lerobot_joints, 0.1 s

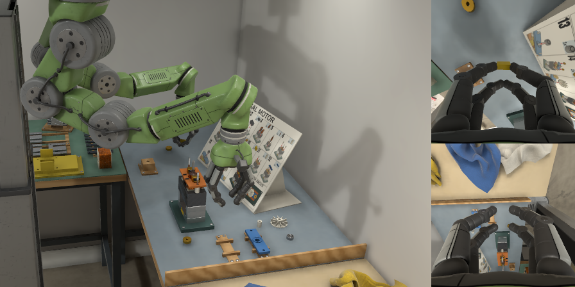R joints 30 -33 93 58 106 164 -105, 390 -375 1075, 0 0 -100, -100 0 0, 20, tips 18 -18 147, 18 18 146, -18 18 147, -18 -18 147. L joints 17 -26 75 44 142 114 -80, 447 309 905, 0 0 -100, 90 -44 0, 19, tips 18 18 146, 18 -17 146, -18 -4 146, -18 7 146. Torso joints 824. Base. Camera 18 -1387 1703, 28 86 -42, 96 -28 7
{"right_j1.pos": 30.0, "right_j2.pos": -33.4, "right_j3.pos": 93.2, "right_j4.pos": 58.1, "right_j5.pos": 105.7, "right_j6.pos": 164.1, "right_j7.pos": -104.5, "right_grip.pos": 16, "right_thumb_x.pos": 18.3, "right_thumb_y.pos": -18.0, "right_thumb_z.pos": 146.7, "right_index_x.pos": 18.4, "right_index_y.pos": 18.0, "right_index_z.pos": 146.4, "right_middle_x.pos": -18.4, "right_middle_y.pos": 18.0, "right_middle_z.pos": 146.8, "right_ring_x.pos": -18.4, "right_ring_y.pos": -18.0, "right_ring_z.pos": 146.8, "left_j1.pos": 16.9, "left_j2.pos": -26.4, "left_j3.pos": 75.4, "left_j4.pos": 44.0, "left_j5.pos": 142.3, "left_j6.pos": 113.8, "left_j7.pos": -80.3, "left_grip.pos": 15, "left_thumb_x.pos": 18.2, "left_thumb_y.pos": 17.6, "left_thumb_z.pos": 146.4, "left_index_x.pos": 18.4, "left_index_y.pos": -17.0, "left_index_z.pos": 146.3, "left_middle_x.pos": -18.4, "left_middle_y.pos": -3.8, "left_middle_z.pos": 146.1, "left_ring_x.pos": -18.4, "left_ring_y.pos": 6.9, "left_ring_z.pos": 146.0, "t1.pos": 823.9, "forward.pos": 0.0, "left.pos": 0.0, "turn_left.pos": 0.0}

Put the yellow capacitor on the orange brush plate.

{"right_j1.pos": 30.0, "right_j2.pos": -33.4, "right_j3.pos": 93.2, "right_j4.pos": 58.1, "right_j5.pos": 105.7, "right_j6.pos": 164.1, "right_j7.pos": -104.5, "right_grip.pos": 16, "right_thumb_x.pos": 18.3, "right_thumb_y.pos": -18.2, "right_thumb_z.pos": 146.8, "right_index_x.pos": 18.4, "right_index_y.pos": 18.0, "right_index_z.pos": 146.8, "right_middle_x.pos": -18.4, "right_middle_y.pos": 18.3, "right_middle_z.pos": 146.9, "right_ring_x.pos": -18.4, "right_ring_y.pos": -18.3, "right_ring_z.pos": 146.9, "left_j1.pos": 17.0, "left_j2.pos": -27.0, "left_j3.pos": 76.7, "left_j4.pos": 44.3, "left_j5.pos": 141.7, "left_j6.pos": 115.1, "left_j7.pos": -81.1, "left_grip.pos": 3, "left_thumb_x.pos": 18.2, "left_thumb_y.pos": 5.8, "left_thumb_z.pos": 141.7, "left_index_x.pos": 16.4, "left_index_y.pos": 0.0, "left_index_z.pos": 139.3, "left_middle_x.pos": -18.4, "left_middle_y.pos": 12.4, "left_middle_z.pos": 137.8, "left_ring_x.pos": -18.4, "left_ring_y.pos": -8.3, "left_ring_z.pos": 137.9, "t1.pos": 824.0, "forward.pos": -0.1, "left.pos": 0.0, "turn_left.pos": 0.0}
